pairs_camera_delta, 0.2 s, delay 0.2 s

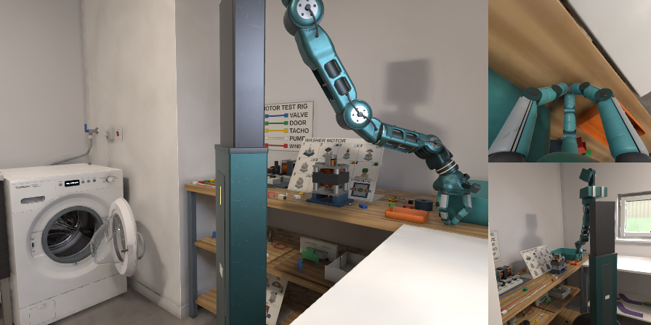R 652 183 968, 0 100 10, -90 -4 44, 6, tips 0 -12 152, 9 5 152, -10 6 152. Base. Camera 296, 0 -99 -10

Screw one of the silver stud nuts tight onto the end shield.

position x=+0 y=-28 z=-3 grip=-6 thumb thumb_x=+0 thumb_y=+6 thumb_z=-2 index index_x=-7 index_y=-4 index_z=-4 middle middle_x=+7 middle_y=-4 middle_z=-4 | base forward=+0 left=+0 turn_left=+0.0
